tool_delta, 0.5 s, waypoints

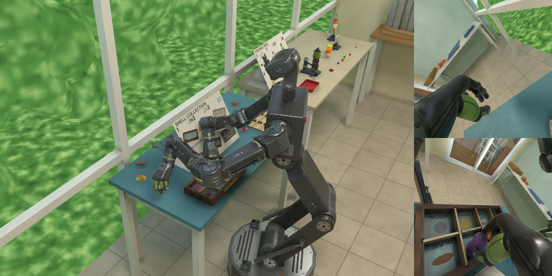R 38 1332 1651, 0 100 0, 18 0 -98, 23, tips 15 20 124, 15 72 125, 6 44 64, -10 42 57, -22 41 52. L -204 1292 1432, 8 99 -12, 56 6 82, 13, tips 15 -33 125, 24 -61 126, 6 -61 126, -10 -41 66, -22 -39 59. Base. Camera 1398, 0 57 82, 100 0 0

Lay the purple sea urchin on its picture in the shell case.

R501498500500500500485t500507499i501493499m500500500r500499501l500500500 L500500500t500501500m500499500r500500500l500500500 B500500500
